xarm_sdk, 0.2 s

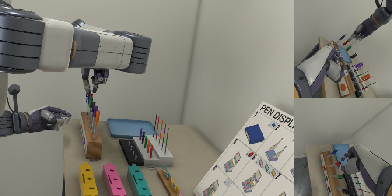R 582 166 939, 3 -5 -100, 98 19 2, 7, tips 15 31 125, 15 62 125, 6 44 74, -10 41 66, -21 39 59. L 450 90 876, 78 -63 -7, -63 -78 0, 3, tips 18 -34 106, 18 -61 108, 6 -43 74, -10 -40 66, -21 -40 59. Camera -258 -826 1245, 73 64 -23, 68 -73 13
right.set_servo_cartesian([582.4, 166.0, 939.3, 178.9, 3.2, 100.9])
right.set_gripper_position(63)
right.move_thumb(14.8, 30.8, 124.8)
right.move_index(15.4, 61.9, 125.0)
right.move_middle(6.5, 43.9, 73.9)
right.move_ring(-9.5, 40.8, 65.8)
right.move_little(-21.0, 39.0, 59.2)
left.set_servo_cartesian([450.2, 90.1, 876.5, 178.2, -86.1, -37.1])
left.set_gripper_position(25)
left.move_thumb(17.6, -34.0, 105.8)
left.move_index(18.3, -60.6, 108.1)
left.move_middle(6.0, -43.2, 74.3)
left.move_ring(-9.6, -40.2, 65.9)
left.move_little(-21.0, -39.6, 59.5)

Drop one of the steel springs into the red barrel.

right.set_gripper_position(65)
right.move_thumb(14.9, 30.3, 124.8)
right.move_index(15.2, 62.5, 125.0)
right.move_middle(6.4, 43.8, 73.8)
right.move_ring(-9.5, 40.8, 65.9)
right.move_little(-20.7, 39.0, 58.8)
left.set_gripper_position(26)
left.move_thumb(17.6, -34.1, 105.8)
left.move_index(17.5, -60.4, 108.0)
left.move_middle(5.7, -43.3, 73.8)
left.move_ring(-9.7, -40.1, 65.7)
left.move_little(-20.7, -39.5, 59.5)
